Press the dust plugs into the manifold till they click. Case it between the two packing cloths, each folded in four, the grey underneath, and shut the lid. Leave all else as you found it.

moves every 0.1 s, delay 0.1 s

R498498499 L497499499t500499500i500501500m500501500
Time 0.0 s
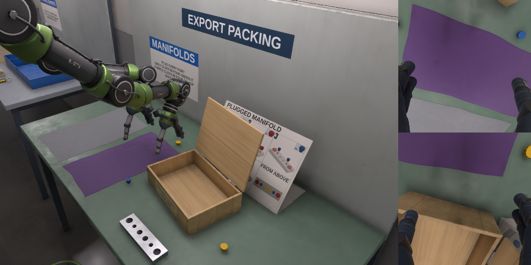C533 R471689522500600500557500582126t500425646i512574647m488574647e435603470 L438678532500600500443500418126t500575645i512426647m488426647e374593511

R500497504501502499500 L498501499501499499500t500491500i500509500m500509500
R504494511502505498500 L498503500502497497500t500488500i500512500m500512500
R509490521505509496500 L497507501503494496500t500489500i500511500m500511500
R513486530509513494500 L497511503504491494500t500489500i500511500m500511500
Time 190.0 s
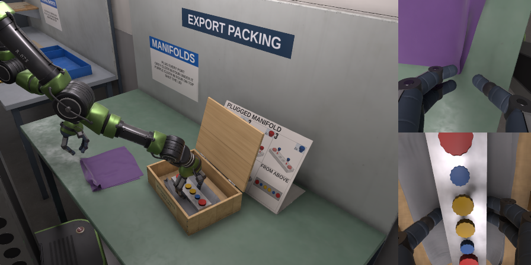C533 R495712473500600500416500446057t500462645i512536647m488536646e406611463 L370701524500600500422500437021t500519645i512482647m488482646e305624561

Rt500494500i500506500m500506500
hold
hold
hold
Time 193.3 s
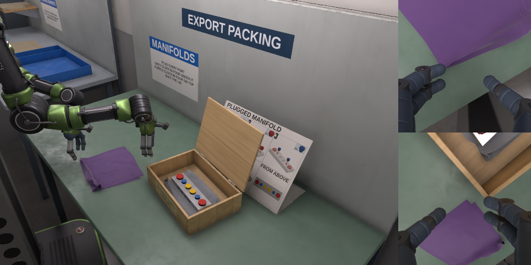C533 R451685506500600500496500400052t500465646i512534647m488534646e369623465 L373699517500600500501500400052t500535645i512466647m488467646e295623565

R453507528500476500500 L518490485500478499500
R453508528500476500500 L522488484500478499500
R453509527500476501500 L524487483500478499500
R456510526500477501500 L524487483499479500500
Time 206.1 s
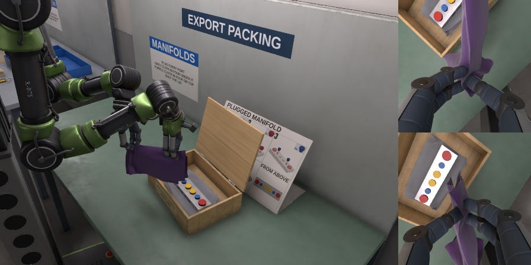C533 R482656457499600490466491406000t500491645i512506646m488506646e398623418 L445656470513598512468515407000t500508645i512495647m488494646e370623516

R491500483499514498500 L497500501502513493500
R488506478499518498500 L498505501503517492500
R487514476499521498500 L501514502504520493500
R488521475499522498500 L504521502503521494500
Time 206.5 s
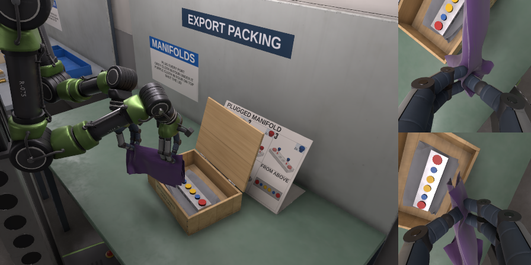C533 R479657451500599490451491413000t500491645i512506646m488506646e393622417 L445657470522597512456520413000t500508645i512495647m488494646e368623517

R489526477499523498500 L506527502503522495500
R489529478499523499500 L508529502503522496500
R490530480498522499500 L509530502503522496500
R490530482498521499500 L509529502502521497500
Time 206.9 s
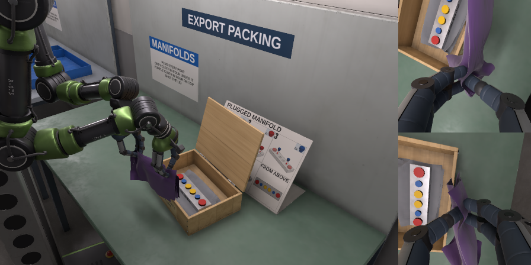C533 R475667443498599489428490431000t500491645i512506646m488506646e381619415 L449667470531595508435527429000t500508645i512495647m488494646e367624517

R494528487498518499500 L511527503501519497500
R500524493498515499500 L514525505501515498500
R510521503500510500500 L519521510503510499500
R520518511503505502500 L524519515504505502500
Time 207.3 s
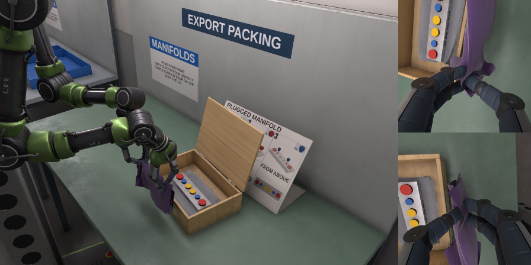C533 R475676440496599488417490446000t500491645i512506646m488506646e379619414 L453676472534594504423530443000t500508645i512495647m488494646e370623516

R527518517505502503500 L529518518505502503500
R530518519506500502500 L531518520505501503500
R530520520505500500500 L531519520504500502500
R529520520505500498500 L529520521503500501500
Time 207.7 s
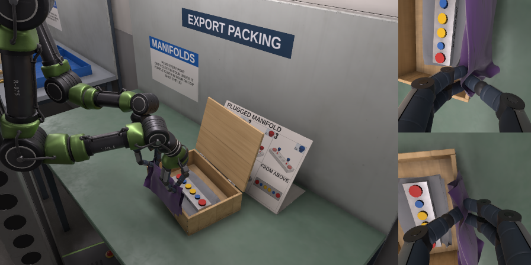C533 R483681445493599493416490446000t500491645i512506646m488506646e388621416 L462681477531595508421530446000t500508645i512495647m488494646e377622514

R528521520504500497500 L528521520
R528521520504500496500 L527522520501500500500
R528522519503500495500 L528523520
R528523519503500496500 L528523520
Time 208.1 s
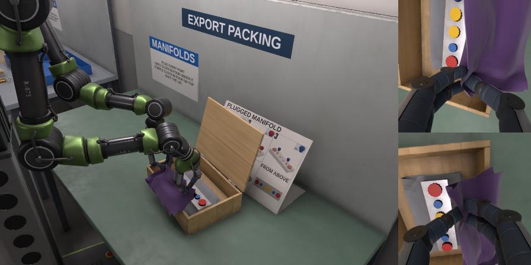C533 R493689451496600497416495446000t500491645i512506646m488505646e397623419 L472689483530595509421531447000t500508645i512495647m488494646e386620513

R527523518502500496500 L528523520
R527524518 L527523519
R525523518501500498500 L526523519
R524522517 L525522518
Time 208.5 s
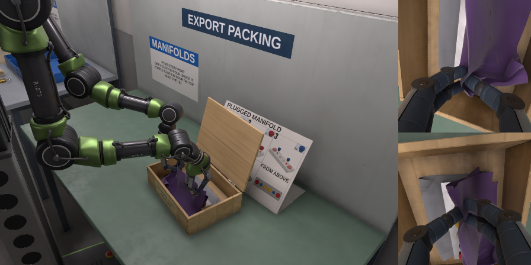C533 R504698458500600499416499446000t500491645i512506646m488505646e409624422 L483698490530595509421531446000t500508645i512495647m488494646e399615512

R521520515 L522520516
R517516513 L518516514
R511511509 L512511510
hold
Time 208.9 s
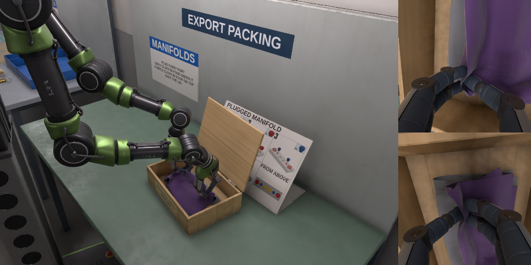C533 R510704462500600500416500446000t500491645i512507646m488505646e416624425 L490704495530595510421531447000t500508645i512495647m488494646e408610512

hold
hold
hold
hold
